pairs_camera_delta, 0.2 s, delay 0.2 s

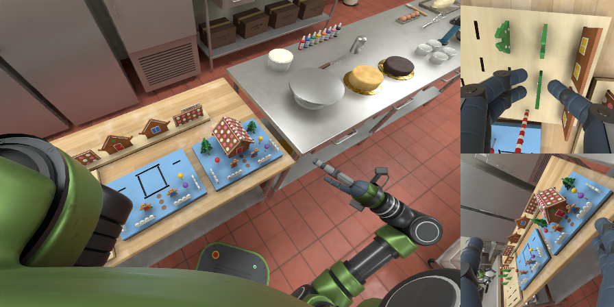R 285 52 582, -57 -45 69, 60 35 72, 126, tips 0 -75 146, 12 74 147, -12 74 147. L -786 186 722, 4 57 82, -45 -72 53, 24, tips 0 21 146, 12 -20 146, -12 -20 147. Base. Camera 1723, 0 -51 -86

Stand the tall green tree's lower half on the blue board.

R: position x=+0 y=+0 z=+0 thumb thumb_x=+0 thumb_y=+0 thumb_z=+0 | L: position x=-33 y=+29 z=+18 rotation rx=+0.0 ry=-0.5 rz=-0.9 grip=+1 thumb thumb_x=+0 thumb_y=+1 thumb_z=+0 index index_x=+0 index_y=+0 index_z=+0 middle middle_x=+0 middle_y=+0 middle_z=+0 | base forward=+0 left=+0 turn_left=+0.0
